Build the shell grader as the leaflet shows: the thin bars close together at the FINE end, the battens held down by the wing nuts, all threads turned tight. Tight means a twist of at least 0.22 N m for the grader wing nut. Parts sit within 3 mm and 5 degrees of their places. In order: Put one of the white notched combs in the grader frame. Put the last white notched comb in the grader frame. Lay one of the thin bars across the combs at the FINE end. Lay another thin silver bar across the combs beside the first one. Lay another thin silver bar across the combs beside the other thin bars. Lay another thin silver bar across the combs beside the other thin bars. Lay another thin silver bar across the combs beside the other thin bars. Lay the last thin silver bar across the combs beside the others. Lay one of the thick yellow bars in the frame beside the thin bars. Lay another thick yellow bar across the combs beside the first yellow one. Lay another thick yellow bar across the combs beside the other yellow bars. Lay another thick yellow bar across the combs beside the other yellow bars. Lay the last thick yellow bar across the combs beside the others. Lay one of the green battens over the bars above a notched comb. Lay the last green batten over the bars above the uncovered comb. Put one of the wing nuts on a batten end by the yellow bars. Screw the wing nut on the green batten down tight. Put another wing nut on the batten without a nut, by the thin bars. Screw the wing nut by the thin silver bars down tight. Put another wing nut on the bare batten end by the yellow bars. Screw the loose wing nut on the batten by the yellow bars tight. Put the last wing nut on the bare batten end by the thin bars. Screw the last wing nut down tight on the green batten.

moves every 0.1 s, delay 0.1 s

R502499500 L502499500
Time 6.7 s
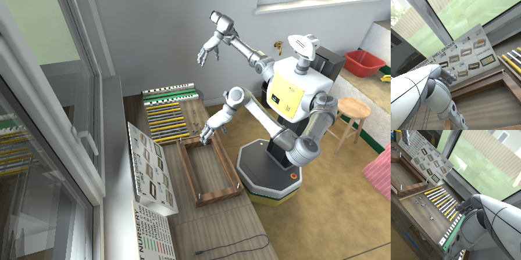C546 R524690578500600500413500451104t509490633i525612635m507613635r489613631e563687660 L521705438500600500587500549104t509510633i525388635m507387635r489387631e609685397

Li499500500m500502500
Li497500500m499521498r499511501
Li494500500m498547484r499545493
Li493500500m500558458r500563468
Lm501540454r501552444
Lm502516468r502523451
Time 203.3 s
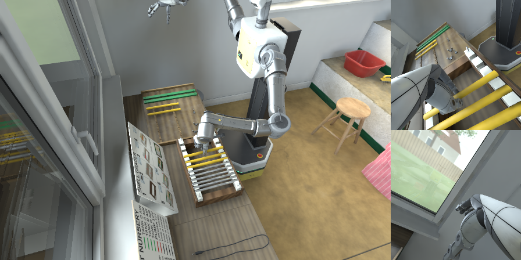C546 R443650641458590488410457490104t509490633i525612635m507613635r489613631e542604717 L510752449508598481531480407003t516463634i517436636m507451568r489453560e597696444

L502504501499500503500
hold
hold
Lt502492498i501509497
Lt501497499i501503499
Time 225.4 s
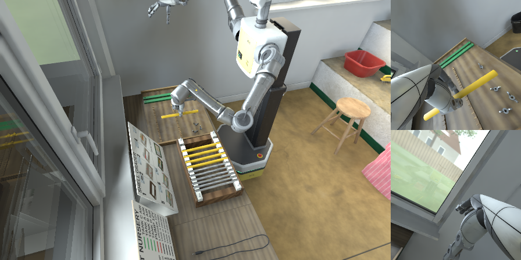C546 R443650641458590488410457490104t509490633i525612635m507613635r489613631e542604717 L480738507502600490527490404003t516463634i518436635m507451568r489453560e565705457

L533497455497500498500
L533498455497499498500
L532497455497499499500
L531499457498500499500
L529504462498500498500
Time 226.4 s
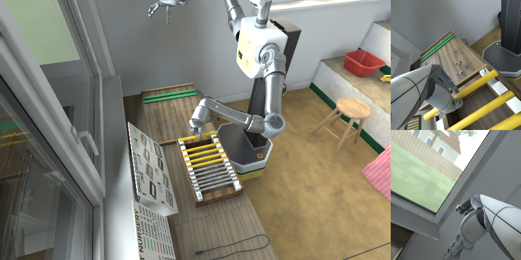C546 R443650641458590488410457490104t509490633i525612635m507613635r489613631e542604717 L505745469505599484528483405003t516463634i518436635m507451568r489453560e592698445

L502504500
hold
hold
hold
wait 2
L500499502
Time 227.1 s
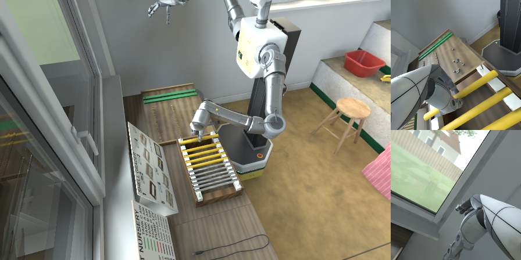C546 R443650641458590488410457490104t509490633i525612635m507613635r489613631e542604717 L505747469505598483528483405003t516463634i518436635m507451568r489453560e593699445

hold
hold
hold
L502501500501498499500
L502503500501497498500
L502505500
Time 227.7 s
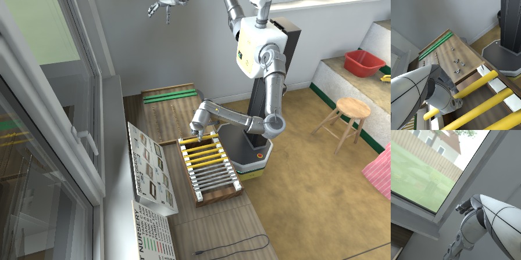C546 R443650641458590488410457490104t509490633i525612635m507613635r489613631e542604717 L505748469506599484529483406003t516463634i518436635m507451568r489453560e592699446

L501505500500499499500
L501505501
L501505501
L500504500
L499502499500500501500
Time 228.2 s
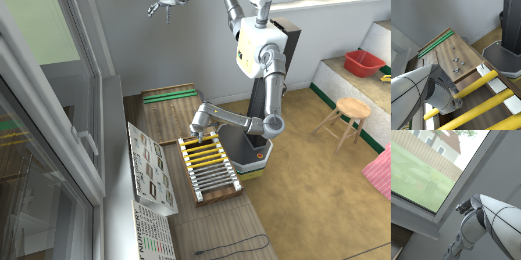C546 R443650641458590488410457490104t509490633i525612635m507613635r489613631e542604717 L505751469508598484530483406003t516463634i518436635m507451568r489453560e592701446

L500504500499500502500
L502506501499500503500
L502505501499500503500
hold
hold
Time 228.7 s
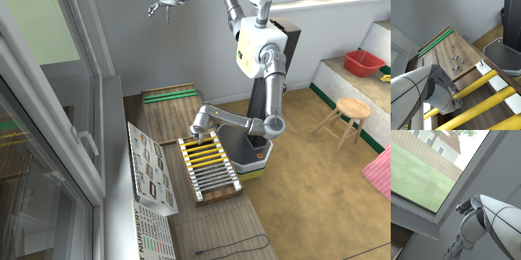C546 R443650641458590488410457490104t509490633i525612635m507613635r489613631e542604717 L505754469504599483531483406003t516463634i518436635m507451568r489453560e594702447

hold
Lt501495499i500505499
Lt500501500i500501500
Li500499500
hold
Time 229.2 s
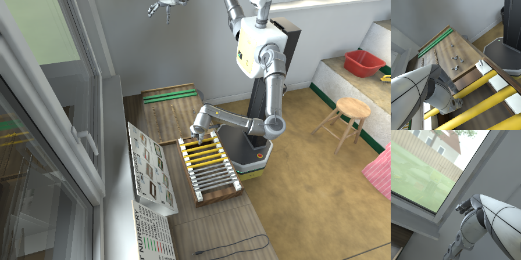C546 R443650641458590488410457490104t509490633i525612635m507613635r489613631e542604717 L505754469504599483531483406004t516463634i517435636m507451568r489453560e594702447

Lt500501500i500499500
Li500499500
Lt500502500i500498500
hold
Lm500500502r500502504
Lt500501500i499499500m500501508r500501505
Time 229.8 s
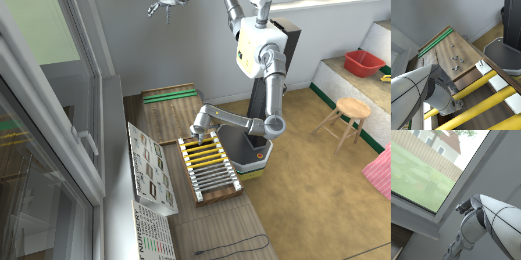C546 R443650641458590488410457490104t509490633i525612635m507613635r489613631e542604717 L505754469504599483531483406008t516466634i517432636m507451568r489453560e594702447

L500496501t500501500m500501505r500501506
L500490502m500501507r500501506
L500480502m500500506r500501505
L501470502r500502504
L498466508t500504500i500497499r500501502
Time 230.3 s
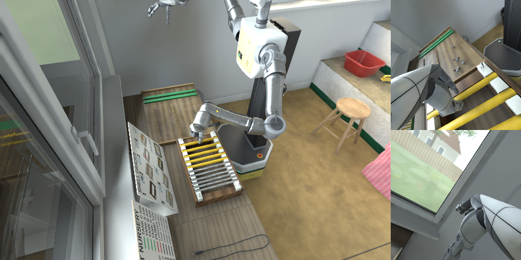C546 R443650641458590488410457490104t509490633i525612635m507613635r489613631e542604717 L505748470504598483531483406009t516467634i517431636m507453578r489456570e594698445

L493468518501501500500t499506500i500495499
L487477530502501500500m500500501
L481491543
L478501550503500500500
L477503552503501501500
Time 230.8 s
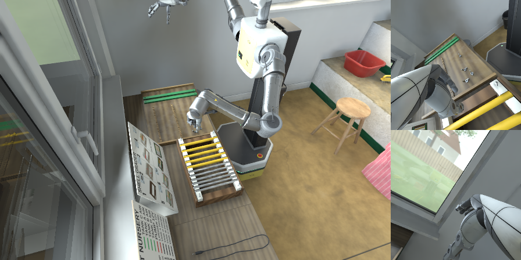C546 R443650641458590488410457490104t509490633i525612635m507613635r489613631e542604717 L499737485504599485530484406017t515473634i517426635m507453580r489457571e582700448

L478502552503501501500
L478502552503501501500
L478503552503501502500
L477504552503501502500
L478503551
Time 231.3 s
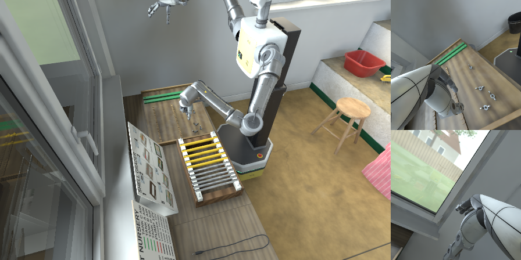C546 R443650641458590488410457490104t509490633i525612635m507613635r489613631e542604717 L487739513503599490528490405017t515473634i517426635m507453580r489457571e564707459

L478503551503500501500
L478503551503501502500
L478503551503501502500e468513534
L478503551503501502500
L478503551
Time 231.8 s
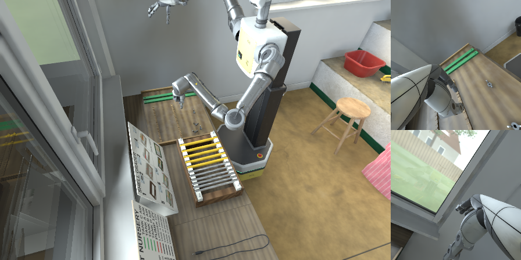C546 R443650642458590488410457490104t509490633i525612635m507613635r489613631e542604717 L475741541502600494527494404017t515473634i517426635m507453580r489457571e547713476

L478504551502500502500
L477504551503500502500
L478506549503501502500
L480510545
L484515538502500501500
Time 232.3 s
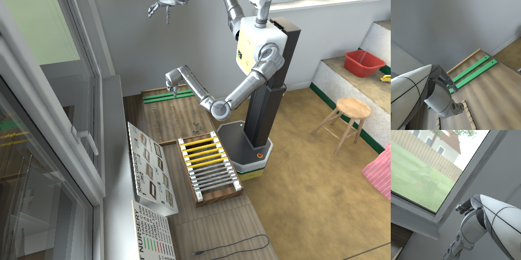C546 R443650642458590488410457490104t509490633i525612635m507613635r489613631e542604717 L463744569501600498526498403017t515473634i517426635m507453580r489457571e533714496

L487519530502500501500
L490522523
L491525519501500502500
L494524516
L496519511
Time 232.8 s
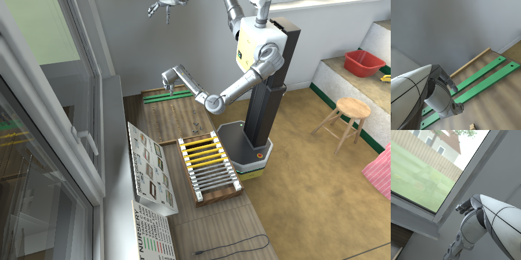C546 R443650642458590488410457490104t509490633i525612635m507613635r489613631e542604717 L457756585501600500525500403017t515473634i517426635m507453580r489457571e530717509

L498512505
L500505501
hold
hold
hold
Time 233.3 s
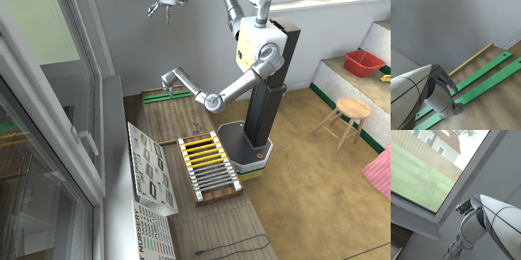C546 R443650642458590488410457490104t509490633i525612635m507613635r489613631e542604717 L456760587500600500525500403017t515473634i517426635m507453580r489457571e530718511

hold
L501499498
hold
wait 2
L503503499
L504507499
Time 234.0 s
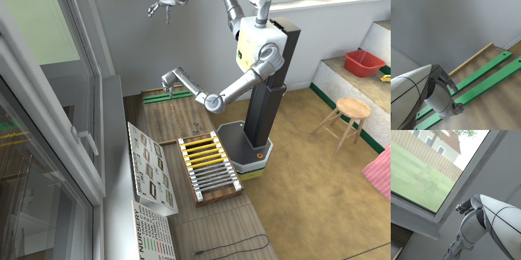C546 R443650642458590488410457490104t509490633i525612635m507613635r489613631e542604717 L456760587500600500525500403017t515473634i517426635m507453580r489457571e530719510

L504510499
L503511499
L502510499
L501507499
L501504500
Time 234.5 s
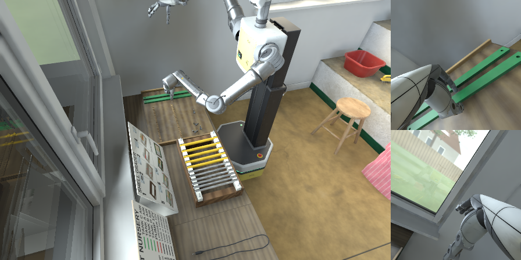C546 R443650642458590488410457490104t509490633i525612635m507613635r489613631e542604717 L457766586500600500525500403017t515473634i517426635m507453580r489457571e532721511

hold
hold
Lt500498500
Lt501495500i500502500
hold
Lt501496500i500503500
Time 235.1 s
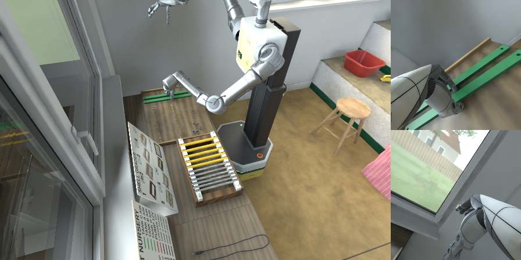C546 R443650642458590488410457490104t509490633i525612635m507613635r489613631e542604717 L457767586500600500525500403013t515470634i517427635m507453580r489457571e532721511

Lt501496500
Li499503500
Lt501497500
Lt500499500i500499500
Lt501485495i502514496m500500498r500500499
Lt503469487i505529488m500500496r500500497
Lt505460480i507538481
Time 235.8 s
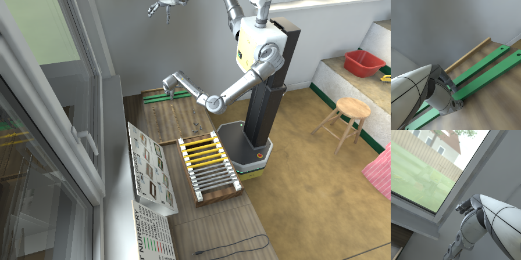C546 R443650642458590488410457490104t509490633i525612635m507613635r489613631e542604717 L457767586500600500525500403007t516465633i516430635m507452578r489457570e532721511

Lt504462481m500500497r500500497
Lt504462481i507538481m500500497r500500497
L501499499t504463482m500500497r500500497
Lt504463482m500500497r500500497
L501498499t504463481i506539480m500500497r500499497
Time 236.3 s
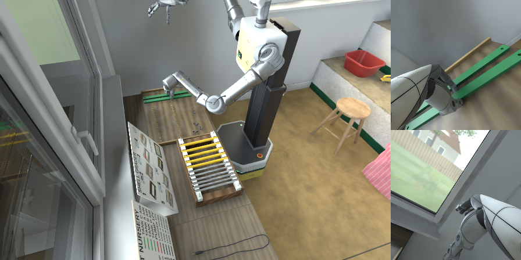C546 R443650642458590488410457490104t509490633i525612635m507613635r489613631e542604717 L457767586500600500526500403006t516463633i518430635m507452573r489456565e532721511

L501493499t504463481m500500497r500499497
L501485499t504463481m500500497
L502475497t504463481m500500497r500499498
L503466494t504463482m500499497
L504456490t504463482r500499499
